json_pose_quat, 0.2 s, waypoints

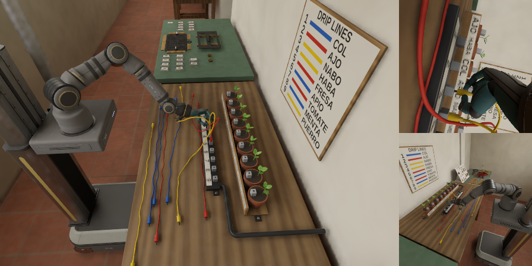R 647 54 875, 59 -62 -52, 79 56 24, 2, tips 10 28 90, 16 47 91, 5 38 53. Base. Camera 547 -758 1613, 4 71 -70, 100 -6 0
{"arm": {"position": [0.647, 0.054, 0.875], "rotation": [0.473, 0.450, 0.747, -0.127], "gripper": 0.002, "thumb": [0.010, 0.028, 0.090], "index": [0.016, 0.047, 0.091], "middle": [0.005, 0.038, 0.053]}, "base": [0.000, 0.000, 0.000]}

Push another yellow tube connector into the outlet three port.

{"arm": {"position": [0.646, 0.053, 0.867], "rotation": [0.469, 0.461, 0.743, -0.124], "gripper": 0.000, "thumb": [0.016, 0.047, 0.079], "index": [0.019, 0.029, 0.078], "middle": [0.005, 0.038, 0.052]}, "base": [0.000, 0.001, 0.000]}
